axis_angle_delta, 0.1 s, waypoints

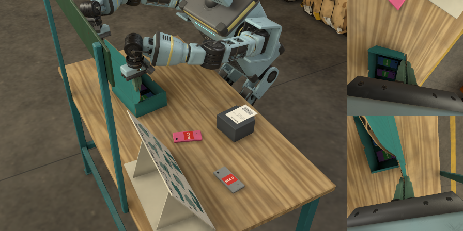R 661 -144 198, -2 25 -97, 100 -2 -2, 2. L 662 186 196, -2 -7 -100, 100 4 -2, 2. Base. Camera 1251 1407 1172, -40 -65 -64, -84 55 -3

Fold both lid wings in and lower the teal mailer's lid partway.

right position: -2.9 0.6 -0.2; rotation: 0.02 -0.16 -0.99 24.8; gripper: 0.0
left position: -3.0 -0.6 -0.2; rotation: -0.01 -0.14 0.99 24.7; gripper: 0.0
base: 0.0 0.0 0.0
